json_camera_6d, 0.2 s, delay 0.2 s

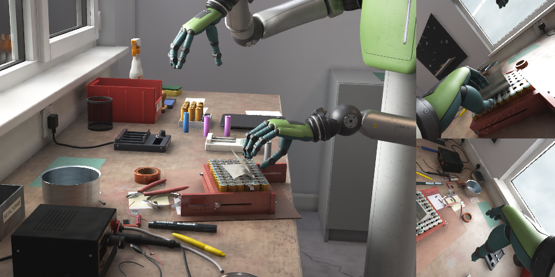R -23 -192 1560, -3 96 27, -86 12 -50, 96, tips 15 -12 123, 21 106 124, 4 106 125, -13 107 122, -28 104 102. L 110 45 1416, -62 77 13, 77 57 28, 36, tips 15 -21 124, 21 -72 125, 4 -72 125, -12 -71 121, -28 -73 109. Camera 529, 3 -96 -27
{"right": {"position": [-0.023, -0.192, 1.560], "rotation": [0.509, 0.248, -0.824, -0.860, 0.116, -0.496], "gripper": 0.096, "thumb": [0.015, -0.012, 0.123], "index": [0.021, 0.106, 0.124], "middle": [0.004, 0.106, 0.125], "ring": [-0.013, 0.107, 0.122], "little": [-0.028, 0.104, 0.102]}, "left": {"position": [0.110, 0.045, 1.416], "rotation": [-0.143, -0.270, 0.952, 0.771, 0.573, 0.278], "gripper": 0.036, "thumb": [0.015, -0.021, 0.124], "index": [0.021, -0.072, 0.125], "middle": [0.004, -0.072, 0.125], "ring": [-0.012, -0.071, 0.121], "little": [-0.028, -0.073, 0.109]}}

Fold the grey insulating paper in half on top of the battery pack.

{"right": {"position": [-0.023, -0.192, 1.560], "rotation": [0.509, 0.249, -0.824, -0.860, 0.116, -0.496], "gripper": 0.096, "thumb": [0.015, -0.012, 0.123], "index": [0.021, 0.106, 0.124], "middle": [0.004, 0.106, 0.125], "ring": [-0.013, 0.107, 0.122], "little": [-0.028, 0.104, 0.102]}, "left": {"position": [0.126, 0.018, 1.410], "rotation": [-0.143, -0.270, 0.952, 0.794, 0.543, 0.274], "gripper": 0.036, "thumb": [0.015, -0.020, 0.124], "index": [0.021, -0.073, 0.125], "middle": [0.004, -0.072, 0.125], "ring": [-0.012, -0.073, 0.121], "little": [-0.028, -0.074, 0.109]}}
